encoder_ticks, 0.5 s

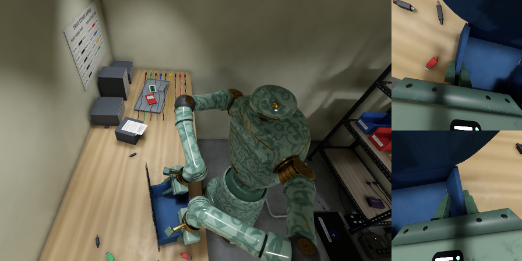R joints 121 -4 -110 87 -137 102 64, 578 29 895, 53 -23 -81, -13 -97 19, 32. L joints 124 47 -110 104 -115 83 25, 584 232 896, 26 -3 -96, -14 -99 0, 9. Torso joints 197. Base. Camera 696 425 1714, -34 -60 -73, -91 40 10
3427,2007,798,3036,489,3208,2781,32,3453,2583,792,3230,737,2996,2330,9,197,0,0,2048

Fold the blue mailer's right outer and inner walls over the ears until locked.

3400,2094,845,3123,451,3151,2871,7,3453,2584,793,3230,739,2997,2326,6,197,0,0,2048
